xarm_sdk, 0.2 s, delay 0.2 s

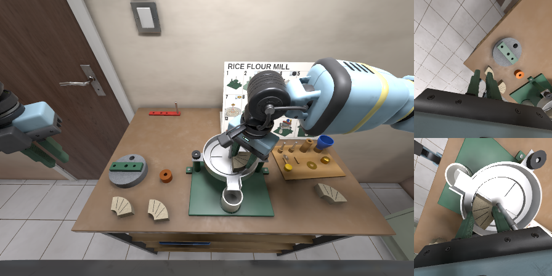R 433 -102 121, 3 4 -100, 70 71 5, 40. L 375 339 201, 0 0 -100, 51 -86 0, 15. Base. Head 0 47. Camera 183 0 475, 68 0 -73, 0 -100 0
right.set_servo_cartesian([433.3, -102.0, 120.8, 177.1, -0.2, 135.6])
right.set_gripper_position(312)
left.set_servo_cartesian([375.2, 338.9, 200.7, 179.7, 0.0, 31.0])
left.set_gripper_position(116)
base.move(0.0, 0.0, 0.0)
head.move(0.0, 46.9)

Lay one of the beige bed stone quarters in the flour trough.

right.set_servo_cartesian([432.9, -102.0, 116.7, 177.0, -0.2, 135.6])
right.set_gripper_position(267)
left.set_servo_cartesian([375.2, 338.9, 201.0, 179.7, 0.0, 31.0])
base.move(-0.1, -0.2, 0.0)
head.move(-0.1, 46.8)
